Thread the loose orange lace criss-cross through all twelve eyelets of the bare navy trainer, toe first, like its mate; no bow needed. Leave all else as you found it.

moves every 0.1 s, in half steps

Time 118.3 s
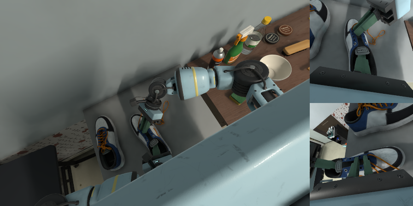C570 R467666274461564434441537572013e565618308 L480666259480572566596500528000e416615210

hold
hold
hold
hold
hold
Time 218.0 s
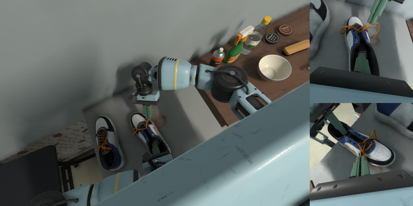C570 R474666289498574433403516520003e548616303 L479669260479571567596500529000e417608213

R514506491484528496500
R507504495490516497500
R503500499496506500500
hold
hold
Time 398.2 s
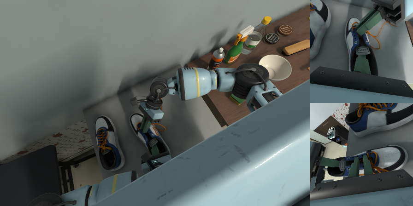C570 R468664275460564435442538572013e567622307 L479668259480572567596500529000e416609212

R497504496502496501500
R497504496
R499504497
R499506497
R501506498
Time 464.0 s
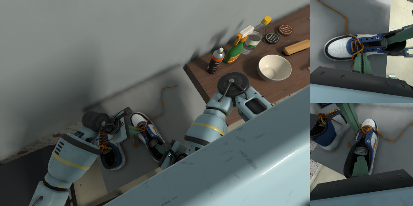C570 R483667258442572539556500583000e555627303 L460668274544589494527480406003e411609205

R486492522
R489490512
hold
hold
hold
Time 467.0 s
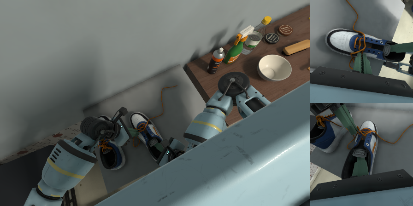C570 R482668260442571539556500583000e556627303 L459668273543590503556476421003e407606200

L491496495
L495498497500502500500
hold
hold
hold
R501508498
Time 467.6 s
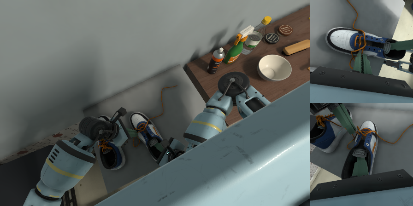C570 R482668260442571539556499583000e556627303 L458667272543590502554476420003e407606200

R498500499
R495500497
R494502495 L500498500
hold
R499502497
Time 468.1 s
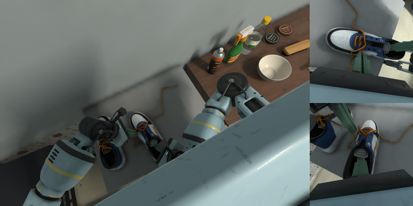C570 R481668259442572539556500583000e555627302 L458667272543590502554476420003e407606200

hold
hold
hold
L501500498497488501500
L503500495495474502500
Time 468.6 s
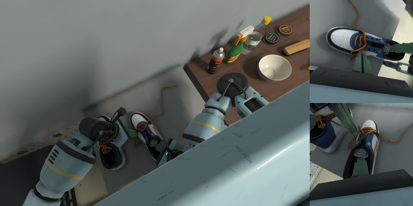C570 R481668259442572539556500583000e555627302 L458667272542591503559475423003e407605200

L501498494495468502500
L501498494496468503500
L503498495496468503500
L505498494496468503500
L505498494496468503500
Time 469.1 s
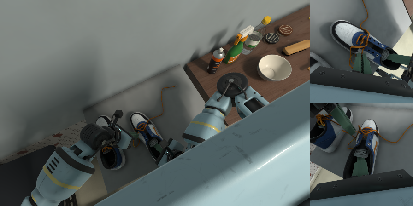C570 R481668259442572539556500583000e555627302 L459666270538592512580474445003e404603196

L506498496496472503500
L504500497496482503500
hold
L500500500500500500500
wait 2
L504502502500496500500
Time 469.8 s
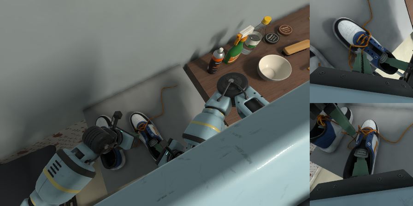C570 R481668259442572539556500583000e555627302 L460666270535592515586475455003e404601195

L505502503503494499500
L507502504503494499500
L506502505503494499500
L506502505503494499500
L504502506
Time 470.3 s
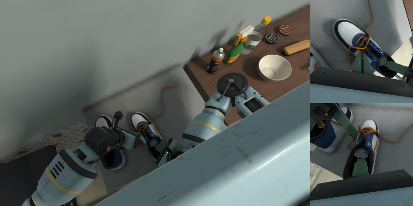C570 R481668259442572539556500583000e555627302 L461667271535592519588475459003e404602195

L502502505500498500500
L501500503
hold
hold
hold
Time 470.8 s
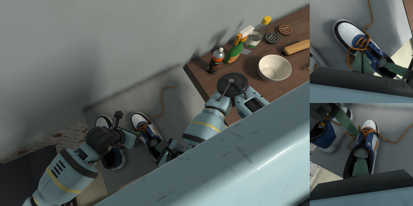C570 R481668259442572539556500583000e555627302 L461667271535592519588475460003e404602196

hold
hold
L498500499504512497500
R499500502e495492502 L497500501505524496500
R500492504 L497502501503518495500
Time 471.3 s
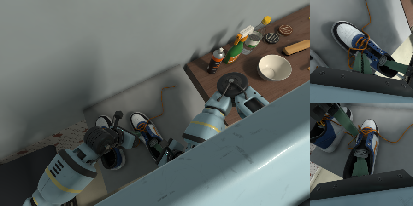C570 R481668259442572539556500583000e555627303 L461667271538591518584475452003e404603195

R499486506
R500488504
hold
hold
hold
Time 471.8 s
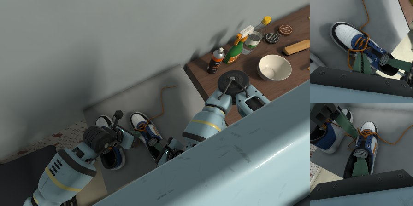C570 R481666260442572539556500583000e555625303 L461667271539590517582474450003e404604195

hold
R501508498
R502514496 L500500500502502501500
L499500502503514499500
L498500504504526497500
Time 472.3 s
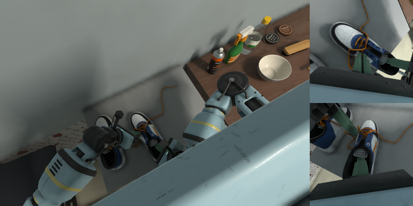C570 R481668259442572539556500583000e555626303 L461667271540590516580474446003e404604195

L498502504505530496500
L498502504506532496500e505508507
L495502504506532496500
L495502504506532496500
L498502504505532494500
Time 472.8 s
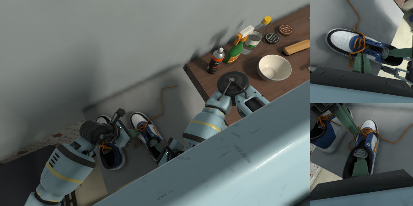C570 R481668259442572539556500583000e555626303 L460667272547588508560475424003e406607198

L498502504505530496500
R497494501 L497500501504518497500
R496488503 L500500500
R496490503
hold
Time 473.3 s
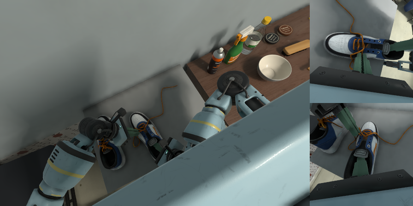C570 R481666260442572539556500583000e555625303 L460668273550587503548475416003e407609199

hold
hold
R503506499
R504512497
R502510496 L496500498499496502500
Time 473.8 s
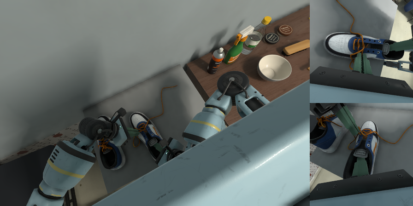C570 R481667260442572539556500583000e555626303 L460668273550587503548475416003e407609199

R501504498 L493500496499492502500
L496500498499490502500
R500500500 L504500500499492502500
R498494504 L506500501499496502500
R497488505
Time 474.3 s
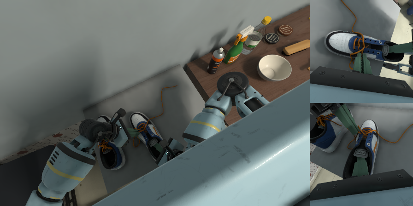C570 R481667260442572539556500583000e555626303 L460668273548588505554475419003e406608198

R496490503
hold
hold
hold
hold
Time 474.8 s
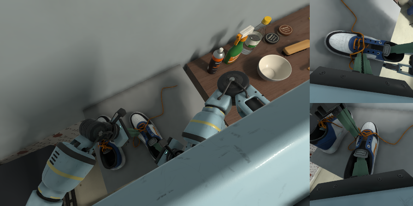C570 R481666260442572539556500583000e555626303 L460668273548588505554475419003e406608199

hold
hold
R503506499
R504512497 L499500502500502500500
R502510496 L495500504503514499500
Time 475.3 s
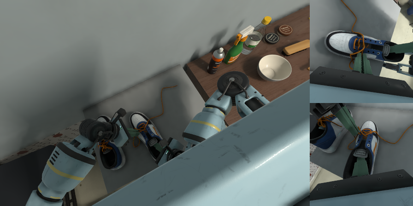C570 R481667260442572539556500583000e556627303 L460668273548588505554475419003e406608199

L493502505506526496500
L493502505508534497500
L495502504508534497500
L498500504507530499500
L500500500505526498500
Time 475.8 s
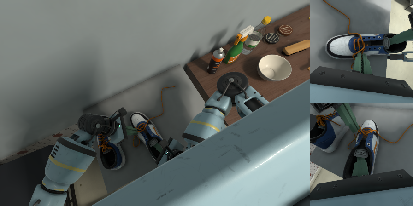C570 R481668259442572539556500583000e555627303 L458668274550587497529480406003e409611202

L505498503505522498500
L508500502505518498500
R499494502 L508500502503510499500
R498488504
R498490504
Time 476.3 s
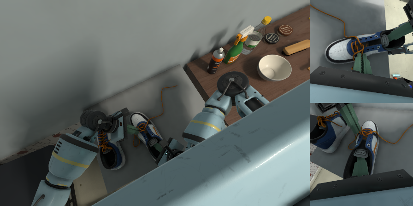C570 R481666260442572539556500583000e555626303 L460668274550586493516482403003e411611205

hold
hold
hold
hold
L500500500500500500510
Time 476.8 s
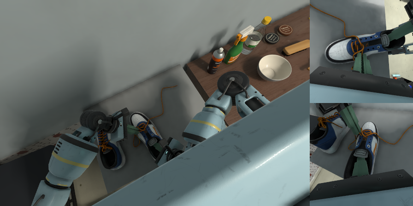C570 R481666260442572539556500583000e555626303 L460668274550586493516482403003e411611205

hold
hold
hold
hold
hold
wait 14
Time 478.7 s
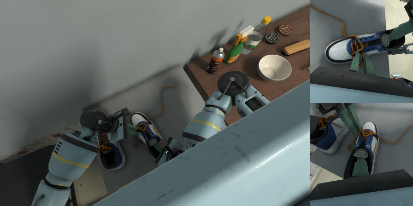C570 R481666260442572539556500583000e555626303 L460668274550586493516482403013e411611205

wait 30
L500498500
L498488504499498497500
L497480505498492495500
L502480505497482489500e490494488
L508486502495474484500
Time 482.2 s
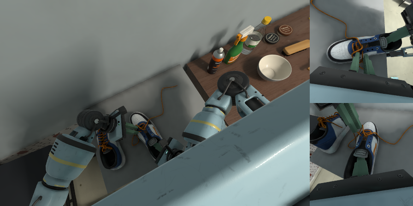C570 R481666260442572539556500583000e555626303 L460665275554584495522480404013e410610204

L514490498495472479500
L519492498495470479500
L521492498495470479500
L521492498495470479500
L521494499495470479500
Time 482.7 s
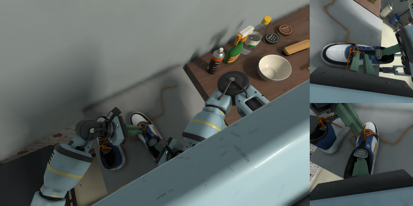C570 R481666260442572539556500583000e555626303 L465663275568572509542470414013e406615196

L520496501494474481500
L520504501496480487500
L518506500497488492500
L510506498500494496500
hold
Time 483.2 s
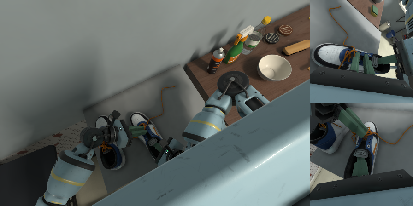C570 R481666260442572539556500583000e555626303 L470663275574565518552463423013e405618192

L500500500500500500500
hold
hold
hold
L502500496500502500500
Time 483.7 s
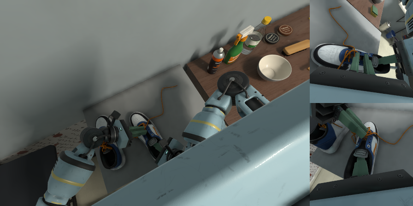C570 R481666260442572539556500583000e555626303 L470663275574565518552463423013e405618192

L506500492500504500500
L507500490500504500500
L508502493500504500500
L509504496
L507508499
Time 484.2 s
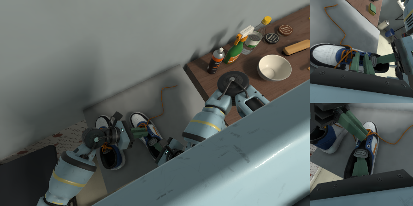C570 R481666260442572539556500583000e555626303 L471663273574565516549463421013e405619192

L503510504
L498508508
L497504510
L495504509
L495504509
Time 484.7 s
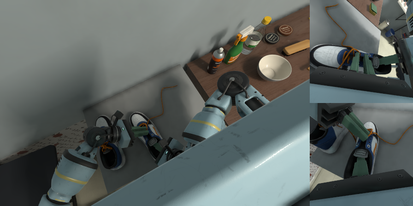C570 R481666260442572539556500583000e555626303 L471665275574565516549463421013e406620194

L494504508
hold
L501500498
hold
hold
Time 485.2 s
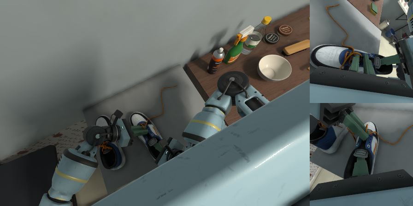C570 R481666260442572539556500583000e555626303 L471665275574565516549463421013e406620194

hold
L498498499
L494498499500498500500
L492496498
L490494497500496500500
L490494497500496500500
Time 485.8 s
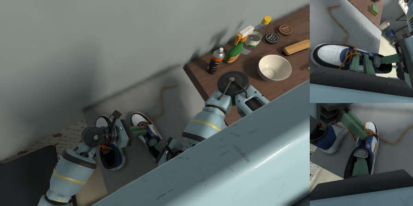C570 R481666260442572539556500583000e555626303 L469665275574565517551463422013e405620193

L490496497
L490496497
L491494495
L491494495
L492496494
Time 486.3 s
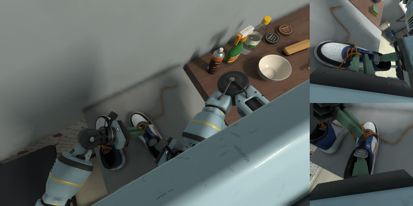C570 R481666260442572539556500583000e555626303 L467663274574565518551463423013e404619191

L497496492
L503494490
L505492491
L505494491
L506496492
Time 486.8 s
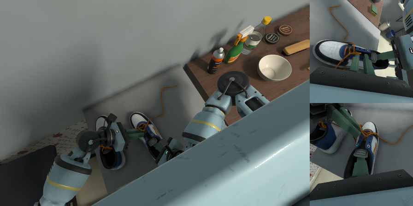C570 R481666260442572539556500583000e555626303 L467662272574565518551463423013e403618189

L506498492e496490495
L506498492
L507496490
L507498490
L508498493
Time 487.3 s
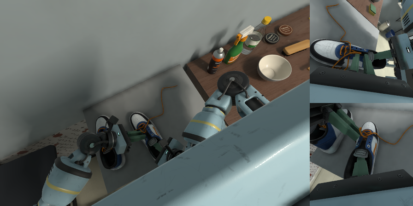C570 R481666260442572539556500583000e555626303 L469661269574565518551463423013e402617187

L511498497
L511500501
L510502503
L510502503
L512502504
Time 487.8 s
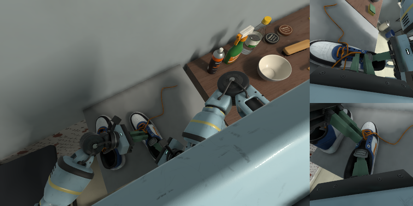C570 R481666260442572539556500583000e555626303 L471661269574565518551463423013e402617188

L511504505
L511506505
L509506505
L508506506
L506506505
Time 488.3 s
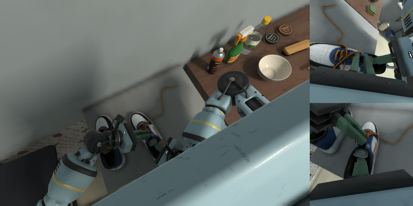C570 R481666260442572539556500583000e555626303 L474662271574565518551463423013e404618190

hold
L502502501
hold
hold
hold
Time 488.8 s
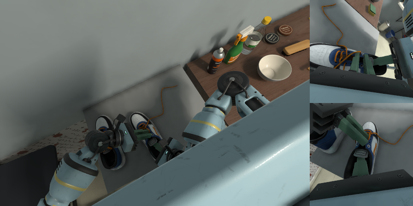C570 R481666260442572539556500583000e555626303 L475663271574565518551463423013e404618191

hold
L497488501
L493474501500502500500
L487466507
L481470515500500500511
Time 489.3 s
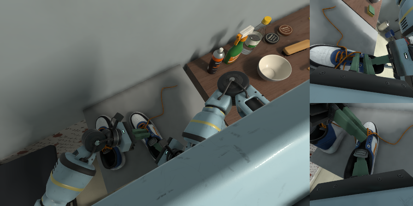C570 R481666260442572539556500583000e555626303 L473659272574565517551463422013e403616191

L476482524500500500500
L472498528
L469514534
L468522535
L480516521
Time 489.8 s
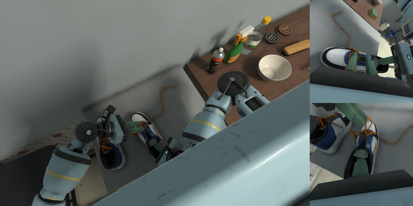C570 R481666260442572539556500583000e555626303 L466659279574565517551463422024e406617196

L492506507
hold
hold
hold
L496486500500498500489
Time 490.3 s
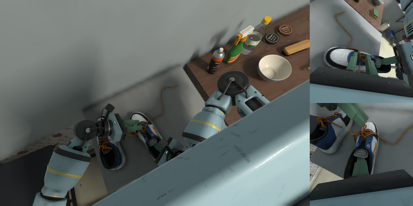C570 R481666260442572539556500583000e555626303 L465660280574565517551463422024e406617196

L493470496500496500500
L508466480
L528476463
L536496460
L534514468e492498485
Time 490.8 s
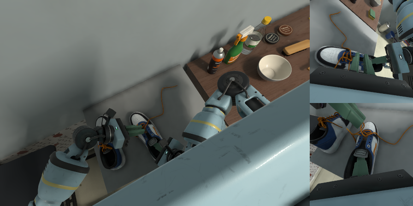C570 R481666260442572539556500583000e555626303 L470654273574565519552463423013e403614191

L528530481
L518536491
L509536496
L504530497
L502518501
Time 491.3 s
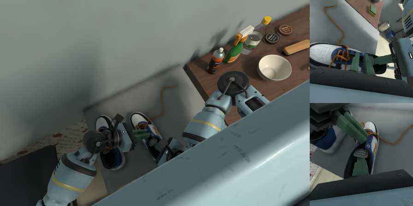C570 R481666260442572539556500583000e555626303 L473663271574565518552463423013e403617190

hold
L500500500
hold
hold
L498502504
L498504508500502500500
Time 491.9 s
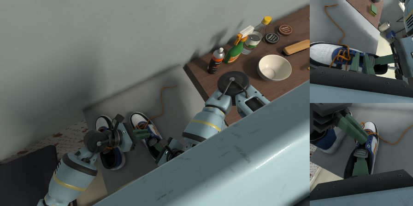C570 R481666260442572539556500583000e555626303 L473663272574565518552463423013e404618190

L497504510
L496504512
L495504511
L494506508
L494504508
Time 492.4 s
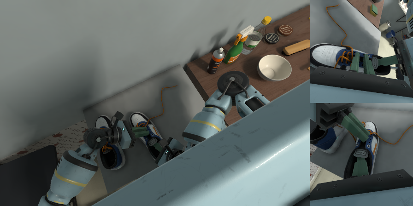C570 R481666260442572539556500583000e555626303 L472665274574565518551463423013e405619193

L494504508
L493504510
L496504507
hold
hold
hold
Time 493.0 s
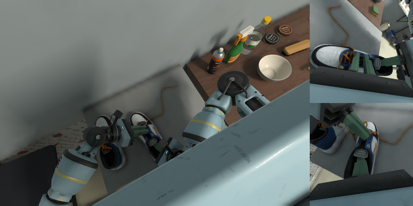C570 R481666260442572539556500583000e555626303 L471665276574565518551463423013e406620194

hold
L498502499
L497504496
L497506496
L499506497
L501508498
